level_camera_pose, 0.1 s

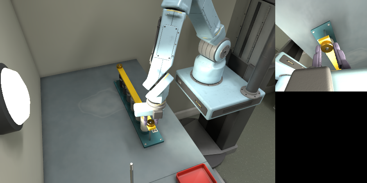R 67 607 529, 0 100 0, -99 0 -12, 29. Camera 736, 0 65 76, 100 0 0
R517652382500600500401500488029

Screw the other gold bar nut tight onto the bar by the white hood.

R516652380500600500407500536021
